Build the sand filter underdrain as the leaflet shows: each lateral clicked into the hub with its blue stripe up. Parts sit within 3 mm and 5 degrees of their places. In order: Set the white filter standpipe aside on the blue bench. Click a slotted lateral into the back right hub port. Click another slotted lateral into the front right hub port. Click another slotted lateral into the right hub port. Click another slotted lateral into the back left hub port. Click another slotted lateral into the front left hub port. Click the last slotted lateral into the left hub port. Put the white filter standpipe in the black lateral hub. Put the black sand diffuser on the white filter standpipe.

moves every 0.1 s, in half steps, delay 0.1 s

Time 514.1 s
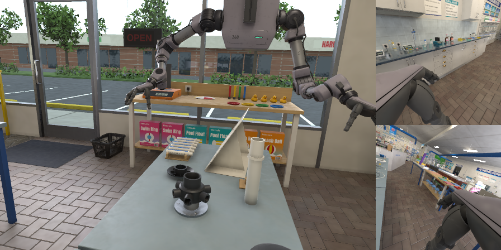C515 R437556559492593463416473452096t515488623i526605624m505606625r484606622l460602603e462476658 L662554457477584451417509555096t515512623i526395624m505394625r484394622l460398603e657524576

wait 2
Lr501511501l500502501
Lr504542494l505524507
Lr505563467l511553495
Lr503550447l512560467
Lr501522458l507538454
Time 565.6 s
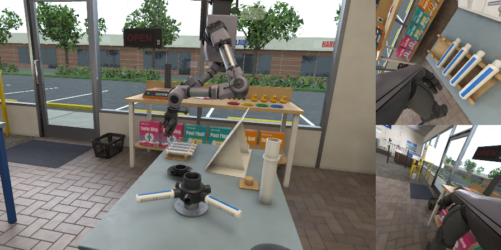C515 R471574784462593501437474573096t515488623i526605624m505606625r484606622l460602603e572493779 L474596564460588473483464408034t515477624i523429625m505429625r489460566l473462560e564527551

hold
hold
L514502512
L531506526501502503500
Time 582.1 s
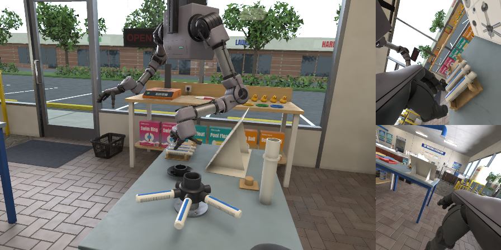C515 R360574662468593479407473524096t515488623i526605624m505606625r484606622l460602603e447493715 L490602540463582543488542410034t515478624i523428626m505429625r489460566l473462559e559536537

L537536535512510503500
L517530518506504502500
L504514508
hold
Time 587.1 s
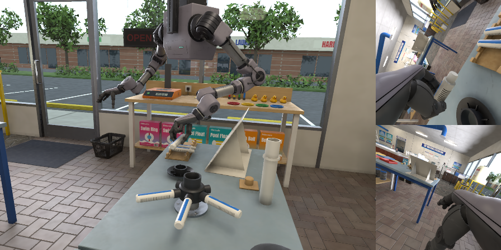C515 R360574662468593479407474524096t515488623i526605624m505606625r484606622l460602603e447493715 L492589514479591464594509467019t515470624i522437625m505435625r488457556l472460551e585515563

L522492450492458494500
L521494451492458494500
L518498456493460496500
L516498458493460496500
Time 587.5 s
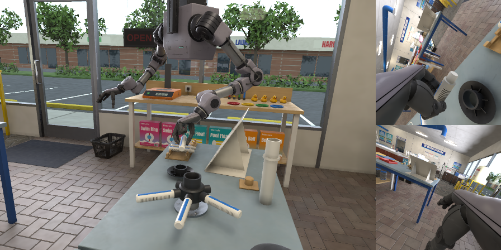C515 R360574662468593479407473524096t515488623i526605624m505606625r484606622l460602603e447493715 L497587503494590457600505496019t515470624i522437625m505435625r488457556l472460551e583515567

L515500464492458497500
L514502466492456497500
L510506471492458497500
L512508472491460496500
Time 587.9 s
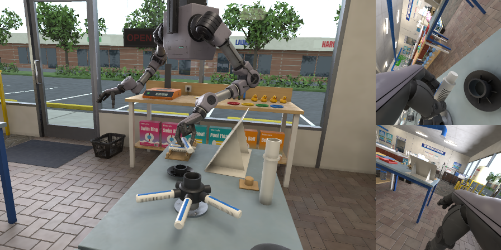C515 R360574662468593479407473524096t515488623i526605624m505606625r484606622l460602603e447493715 L500586495508588454597504525019t515470624i522437625m505435625r488457556l472460551e579518569

L511510476489460498500
L513510477489460498500
L513510480489460498500
L515510481489460498500
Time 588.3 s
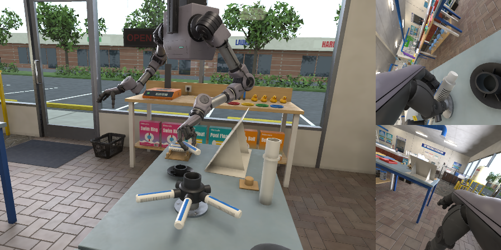C515 R360574662468593479407473524096t515488623i526605624m505606625r484606622l460602603e447493715 L503588490523585453586505551019t515470624i522437625m505435625r488457556l472460551e573522571

L517512482488460499500
L520512482487460498500
L520514485487462498500
L522514486486460500500t502471488i499516494
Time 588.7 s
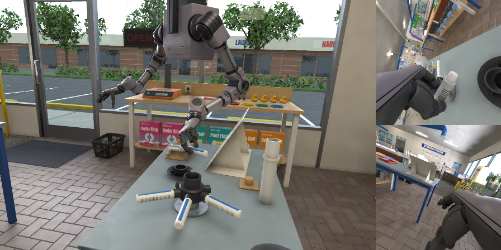C515 R360574662468593479407473524096t515488623i526605624m505606625r484606622l460602603e447493715 L507590486537581455568509572019t515470624i522437625m505435625r488457556l472460551e567527571

L523516484487462501500
L527518482487462501500
L529522479486462503500
L531524475485462504500
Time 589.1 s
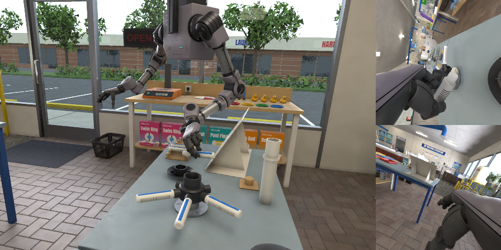C515 R360574662468593479407473524096t515488623i526605624m505606625r484606622l460602603e447493715 L513593483548578460546517587019t514470624i522437625m505435625r488457556l472460551e562531569

L536528469485462504500
L540530462485464504500
L546532454484464506500
L553532444483464508500
